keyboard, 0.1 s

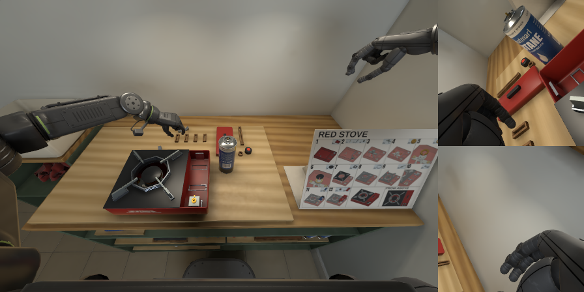R 358 157 390, -16 95 26, -51 -30 81, 20, tips 13 23 104, 20 56 106, 5 56 105, -8 34 56, -18 33 50. L -173 418 443, 6 98 21, -97 10 -20, 19, tips 13 -16 104, 13 -60 105, 5 -36 63, -8 -33 56, -18 -33 50. Base. Head 0 48. Camera 565, 0 74 67, 100 0 0

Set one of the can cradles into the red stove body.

R> x1 L> f4 w11 k2 q6 x3 thumb 0 -1 0
